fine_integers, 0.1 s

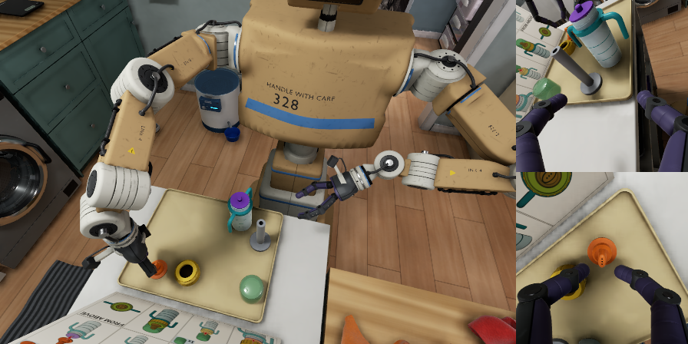R 536 -306 81, 0 1 -100, -63 -78 0, 27, tips 0 -22 146, 0 22 146. L 303 31 98, 38 -78 -50, -89 -14 -44, 79, tips 0 48 146, 0 -48 147. Base. Camera 686 -4 722, -59 -13 -80, -24 97 1
53578,-30624,8109,-29593,10406,47,2737,0,-2215,14568,0,2182,14614,30257,3082,9771,16845,-18359,13818,7931,0,4815,14570,0,-4777,14667,0,0,0

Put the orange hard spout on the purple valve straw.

53548,-30599,8134,-29602,10408,46,2765,0,-2266,14591,0,2242,14638,29494,1073,8665,18155,-15452,14940,7920,0,4824,14572,0,-4754,14660,0,10,0
